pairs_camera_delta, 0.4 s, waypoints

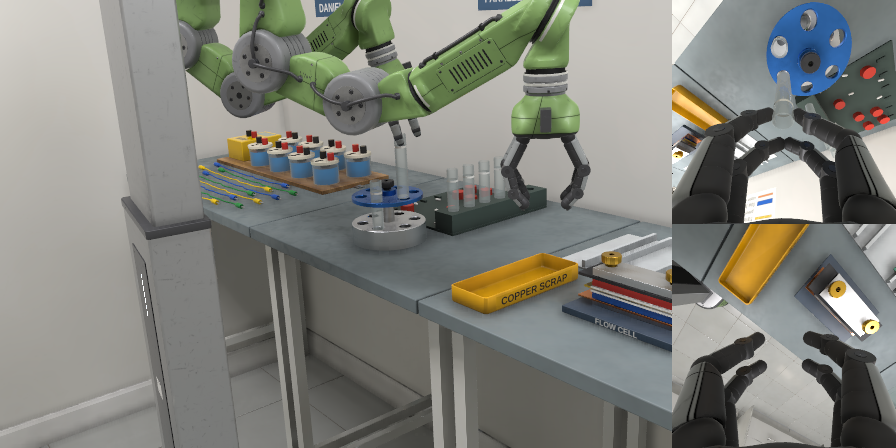R 302 -40 1101, 7 95 29, 97 0 -25, 42, tips 19 -28 146, 18 29 146, -18 29 147, -18 -29 147. L 143 -179 1517, 34 90 26, 5 -30 95, 18, tips 18 16 147, 18 -18 146, -18 -5 143, -18 7 143. Base. Camera 508, -8 -95 -29

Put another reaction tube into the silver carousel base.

R: position x=+0 y=+0 z=+0 grip=+1 thumb thumb_x=+0 thumb_y=+1 thumb_z=+0 index index_x=+0 index_y=+0 index_z=+0 middle middle_x=+0 middle_y=+0 middle_z=+0 ring ring_x=+0 ring_y=+0 ring_z=+0 | L: position x=+4 y=+37 z=+11 rotation rx=-0.2 ry=+0.0 rz=+0.2 grip=-15 thumb thumb_x=+0 thumb_y=-12 thumb_z=-4 index index_x=+0 index_y=+18 index_z=-7 middle middle_x=+0 middle_y=+7 middle_z=-3 ring ring_x=+0 ring_y=-7 ring_z=-3 | base forward=+0 left=+0 turn_left=+0.0
